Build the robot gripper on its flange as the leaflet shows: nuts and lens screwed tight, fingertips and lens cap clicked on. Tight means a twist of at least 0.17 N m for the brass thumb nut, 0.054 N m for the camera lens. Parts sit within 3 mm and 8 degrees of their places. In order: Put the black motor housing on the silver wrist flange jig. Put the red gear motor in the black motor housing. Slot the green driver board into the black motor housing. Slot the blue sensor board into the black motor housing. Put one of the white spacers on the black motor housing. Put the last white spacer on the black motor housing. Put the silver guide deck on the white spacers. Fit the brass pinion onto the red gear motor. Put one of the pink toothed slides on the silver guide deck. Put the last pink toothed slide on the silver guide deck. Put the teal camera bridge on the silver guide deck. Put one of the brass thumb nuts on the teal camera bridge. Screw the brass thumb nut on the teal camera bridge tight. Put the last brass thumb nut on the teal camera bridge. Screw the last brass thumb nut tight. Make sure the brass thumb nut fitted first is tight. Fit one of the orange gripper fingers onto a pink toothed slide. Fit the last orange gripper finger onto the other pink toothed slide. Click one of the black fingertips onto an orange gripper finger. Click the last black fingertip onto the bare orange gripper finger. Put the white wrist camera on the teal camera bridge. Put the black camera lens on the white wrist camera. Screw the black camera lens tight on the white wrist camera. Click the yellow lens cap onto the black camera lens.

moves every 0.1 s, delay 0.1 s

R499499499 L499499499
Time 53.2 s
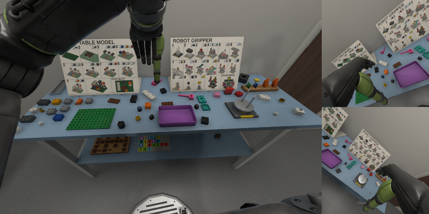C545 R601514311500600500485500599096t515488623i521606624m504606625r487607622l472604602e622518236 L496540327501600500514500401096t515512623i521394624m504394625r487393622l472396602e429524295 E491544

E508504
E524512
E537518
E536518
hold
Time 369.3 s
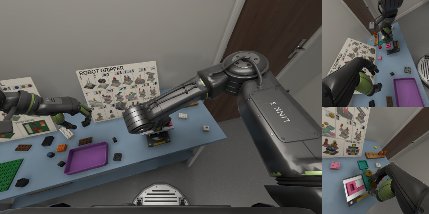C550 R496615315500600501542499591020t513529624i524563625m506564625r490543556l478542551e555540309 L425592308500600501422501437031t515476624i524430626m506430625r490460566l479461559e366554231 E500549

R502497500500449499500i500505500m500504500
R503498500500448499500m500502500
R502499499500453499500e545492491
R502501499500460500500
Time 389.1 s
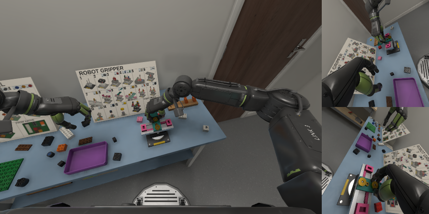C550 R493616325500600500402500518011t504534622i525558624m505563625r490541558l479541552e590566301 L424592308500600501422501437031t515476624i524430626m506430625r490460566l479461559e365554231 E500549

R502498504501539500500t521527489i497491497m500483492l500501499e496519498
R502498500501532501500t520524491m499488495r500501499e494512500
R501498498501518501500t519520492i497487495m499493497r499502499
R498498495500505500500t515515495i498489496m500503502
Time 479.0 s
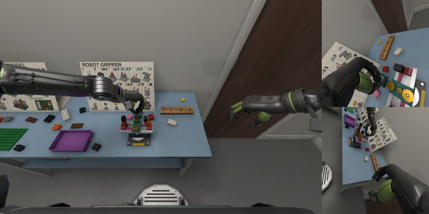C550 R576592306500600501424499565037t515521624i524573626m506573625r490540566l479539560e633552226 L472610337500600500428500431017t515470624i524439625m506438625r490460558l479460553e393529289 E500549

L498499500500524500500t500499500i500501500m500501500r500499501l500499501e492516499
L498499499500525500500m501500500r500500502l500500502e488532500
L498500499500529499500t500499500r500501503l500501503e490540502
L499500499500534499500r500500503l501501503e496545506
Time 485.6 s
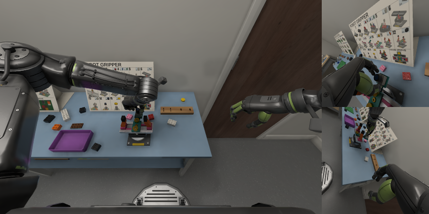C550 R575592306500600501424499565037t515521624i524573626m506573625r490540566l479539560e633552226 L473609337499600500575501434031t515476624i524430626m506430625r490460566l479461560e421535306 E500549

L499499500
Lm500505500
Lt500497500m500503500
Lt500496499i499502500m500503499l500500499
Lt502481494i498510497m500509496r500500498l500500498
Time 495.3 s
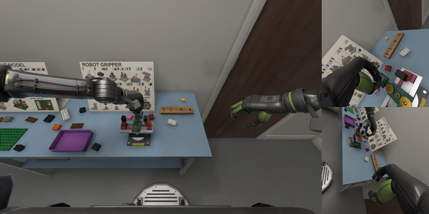C550 R576592306500600501424499565037t515521624i524573626m506573625r490540566l479539560e633552227 L472609337499600500441500419016t515468624i524438625m506437624r490460558l479460552e392532289 E500549

L499500500500527499500t501491498
L499500500500526499500e494516500
L499500500500527500500i499505499r500499499l500499499e490532501
L498500499500530500500t501491498m500503499
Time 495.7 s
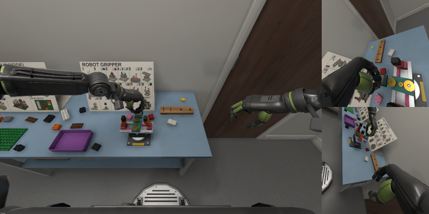C550 R576592306500600501424499565037t515521624i524573626m506573625r490540566l479539560e633552227 L472610338500600501413501450016t515469624i524438625m506438624r490459557l478459551e390538289 E500549

L498500499500533500500t501492498i499504499r500498499
L499500499500535499500t500496499i499503499m500501500
L499500499500541500500t500497499r500499501l501500501
L499500500500549500500t500498500i500502500m500501500r500501502l501501502e527516524
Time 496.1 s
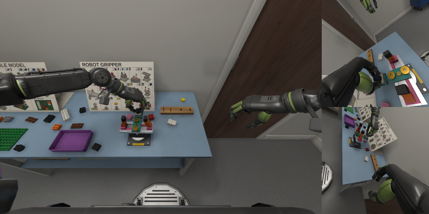C550 R576592306500600501424499565037t515521624i524573626m506573625r490540566l479539560e633552227 L472610338501600501400501497017t515469624i524438625m506437625r490457556l478458551e393548293 E500549

L499500500499553500500r500501503l501501503
L500500500500554500500t500497499i500503499r500501503e542508528
L500500500500554500500t499498499l500501502
Re500501500 L499500500500554500500i499502499m501500499r500501502e549501523
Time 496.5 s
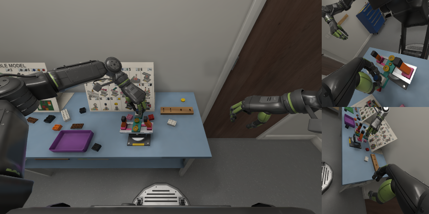C550 R576593306500600501424499565037t515521624i524573626m506573625r490540566l479539560e633552226 L472611338502600500427501569017t516470624i524438625m506437625r490458559l479459554e410553304 E500549

L499500499500553501500l500501502
L499499499501553501500t500494498i499503499m500502499l500500501
L500499500501548501500t501490498i499506499m500504499r499499499l500499499e537495510
L500499500501541501500t501484496i499508498m499507498r500499498e531486507
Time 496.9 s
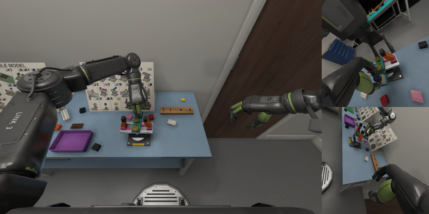C550 R576592306500600501424499565037t515521624i524573626m506573625r490540566l479539560e633552226 L472610338502600499497501600017t515470624i524438625m506437624r490459561l478460555e427552310 E500549

L499499500501526501500t501483495i499509497m500507497r500499497l501499498
Lt501487496i499508498m500506498l501499498
Lt500491498i499505499m500504499r500499497l500499498
L498500499500500501500t500494498i499504499m500502499
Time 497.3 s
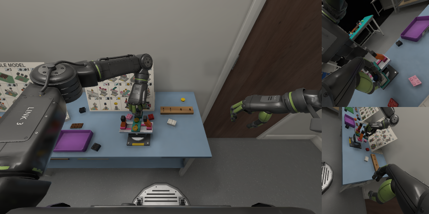C550 R575592306500600501424499565037t515521624i524573626m506573625r490540566l479539560e632552226 L472610338501600499528501596016t515469624i524438625m507438625r490458558l479459553e431549311 E500549

Lt500496499i499503499m500502499
L499499499t500497499m500501499r500500501
Lt500498499i500502499m500501500l501501501
Lt500499500i500501500l500500501
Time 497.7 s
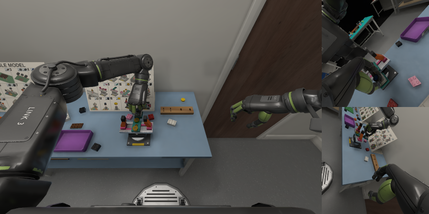C550 R575592306500600501424499565037t515521624i524573626m506573625r490540566l479539560e633552226 L472610338500600498528501596018t515470624i524438625m506437624r490458557l478459552e431549311 E500549

Lt500501500i500499500m500499500r500500499l500499500
Lt500502500i500497500m500497500l500499499
Lt500504500i500495500m500495500
Lt500505500i500493500m500494500r500501502l501502502
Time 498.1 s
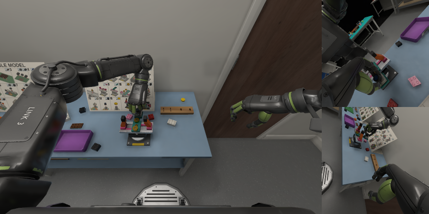C550 R575592306500600501424499565037t515521624i524573626m506573625r490540566l479539560e633552226 L472610338500600499528501596023t515472624i524435625m506434625r490458557l478458552e431549311 E500549

Li500495500m500497500r500501505l500501503
Lt500502500r500501504l501502505
L499499499501499500500m500500501r500503504l500501503
L499499499501483500500r500502504l500500503e493499499
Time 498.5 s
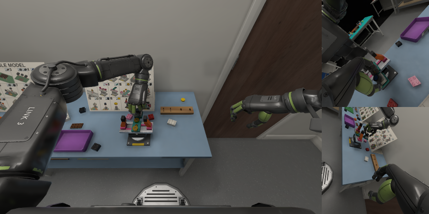C550 R575592306500600501424499565037t515521624i524573626m506573625r490540566l479539560e633552226 L472610338500600499527501596030t515476624i524430626m507431625r491459561l479460556e431549310 E500549

L499499499500461500500l500500502
L497500499500449500500e466502491
L497500498500447500500r500499501l500500501
L498498498501446500500r500499501l500500501e455497483
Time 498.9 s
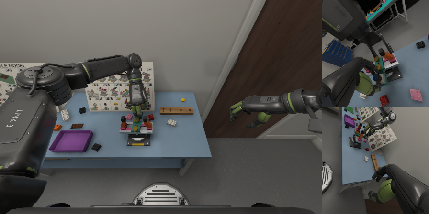C550 R575593306500600501424499565037t515521624i524573626m506573625r490540566l479539560e633552226 L472611338500600500462500592031t515476624i524430625m507431626r491461565l478460558e418551307 E500549

L499499498501446499500
L499498498500447499500r500500501e456494476
L500498498500447499500l500501501
L499499498501447500500
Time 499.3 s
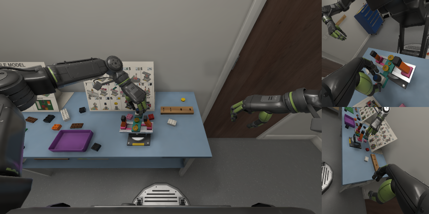C550 R576591305500600501424499565037t515521624i524573626m506573625r490540566l479539560e633552226 L472609338500600500407500537031t515476624i524430625m507431626r491460566l478460559e400546298 E500549

L499498498501449500500e472479475
L500499498501456499500
L500498499501465499500l501500500
L500499499500470500500
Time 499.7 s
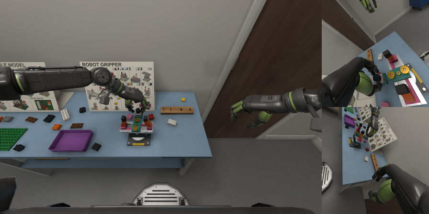C550 R576592306500600501424499565037t515521624i524573626m506573625r490540566l479539560e633552227 L472610338500600501404500472031t515476624i524430625m507431626r491460566l478461560e391537290 E500549

L500499499500472500500e510464497
L500499498501475500500
L500498498500477500500e512474499
L500499498500478500500e502497500
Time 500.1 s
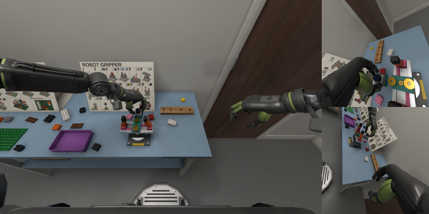C550 R576592306500600501424499565037t515521624i524573626m506573625r490540566l479539560e633552227 L472610338500600501421500439031t515476624i524430625m507431626r491460566l479461560e396524289 E500549

L499499499500478500500e494513501
L499499500500476500500e491522503
L498500500500465500500e497527508
L499499500501454500500
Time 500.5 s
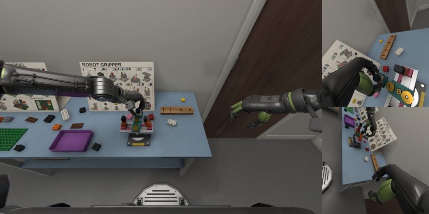C550 R576592306500600501424499565037t515521624i524573626m506573625r490540566l479539560e633552227 L472610337499600500452499412031t515476624i524430625m507431626r491460566l479461560e394532290 E500549

L500498500502449500500
L501497500501448501500e537498527
L501498499500447501500
L501499499500447501500e547502526
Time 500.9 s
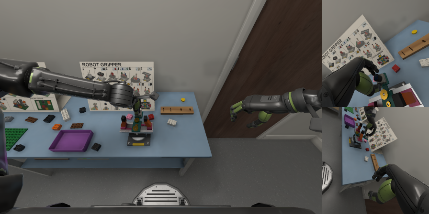C550 R576592306500600501424499565037t515521624i524573626m506573625r490540566l479539560e633552227 L472610338500600501527501404031t515476624i524430625m507431626r491460566l479461560e408534301 E500549

L500500498500452501500
L499499498500461501500e533504514
L499499498500476501500
hold
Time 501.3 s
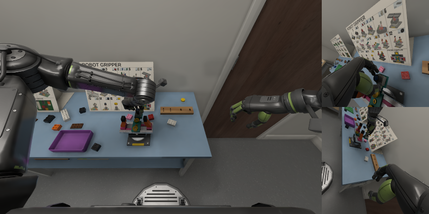C550 R575592306500600501424499565037t515521624i524573626m506573625r490540566l479539560e632552226 L472610338499600501573501432031t515476624i524430625m507431626r491460566l479461560e419536306 E500549

hold
hold
Lt500496500i500505500m500506500
hold
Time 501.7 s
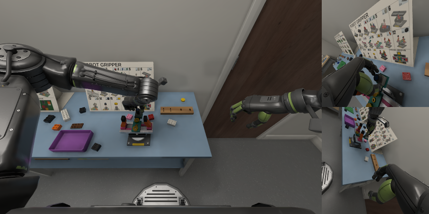C550 R575592306500600501424499565037t515521624i524573626m506573625r490540566l479539560e633552226 L473610338499600500575501434029t515475624i524431626m507432626r491460566l479461560e421536307 E500549

Lt500496500i500506500
Lt500499500i500501500
Lt501492498i499505499m500505498r499500499l500500499
Lt502481494i498510497m499510496r500500497l500500497
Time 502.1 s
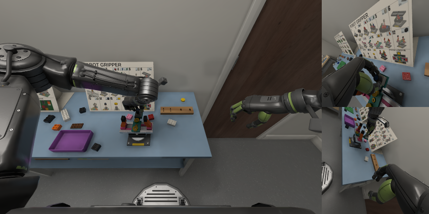C550 R575592306500600501424499565037t515521624i524573626m506573625r490540566l479539560e633552226 L473610338499600500575501434019t515471624i524436625m507437625r490460566l479461559e421536307 E500549

Lt502477492i498512496m499512495
Lt501483495i499509497m499509496r500500497
L498500499500510499500t501485496m500508497r500500497l501499498
L498500499499530499500t501487496i499507498m500507497l501499498
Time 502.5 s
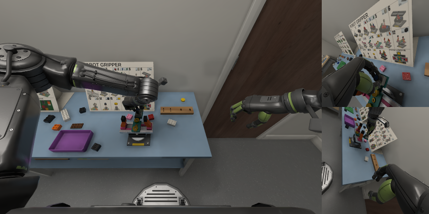C550 R575592306500600501424499565037t515521624i524573626m506573625r490540566l479539560e632552226 L473610338499600500571501430015t516469624i524438625m506439625r490460562l479461556e420536306 E500549

L498500498499546500500t500490497i499505498m500505498r500500497l501499498e465493484
L498500498500553500500t500492498i499504499r500500497l500500498
L499500498500554499500t500493498m500504499l500500498e455499474
L499501498500553499500r500499498l500500498
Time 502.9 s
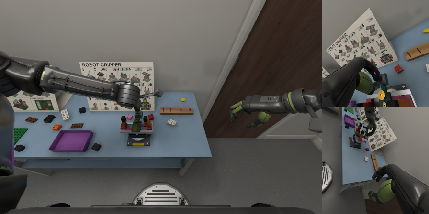C550 R576592306500600501424499565037t515521624i524573626m506573625r490540566l479539560e633552227 L473610338499600500505500400016t516469624i524437625m506439625r491460559l479460554e403534298 E500549

L499501498500550499500t499494499i500504499m500503499l500499498e467501475
L499501498500543499500t499495499i500503499r499499499e480493481
L499501498499537499500t499496499r499499499
L499501498499534500500m500503499r499498499
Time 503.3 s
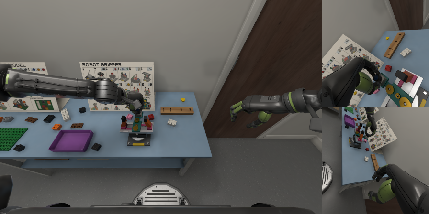C550 R576592306500600501424499565037t515521624i524573626m506573625r490540566l479539560e633552227 L473610338499600501447501415016t515469624i524437625m506438625r490459557l479459552e394533291 E500549

L499501499499529499500r500498500l500500501
L498501499499526499500e497505499
L498501499500525499500t501493499m500504499e492522500
L498501499500526500500t501492498i499504499r500500499l500499499e490533501
